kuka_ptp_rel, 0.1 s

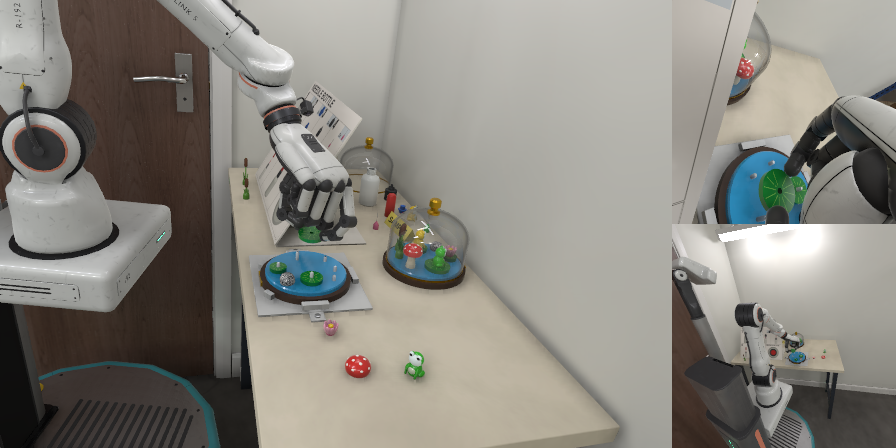R joints -16 -6 136 -63 48 71, 489 13 855, -9 -10 -99, 83 -55 -2, 23, tips 24 36 155, 24 95 157, 9 64 89, -14 61 80, -31 59 73. Torso joints 407. Base. Camera 520 -749 1233, 2 91 -42, 100 3 9

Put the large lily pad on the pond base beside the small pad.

PTP_REL {A1 -0.78, A2 0.55, A3 0.49, A4 -1.09, A5 1.68, A6 3.16}
GRIP(8.1)
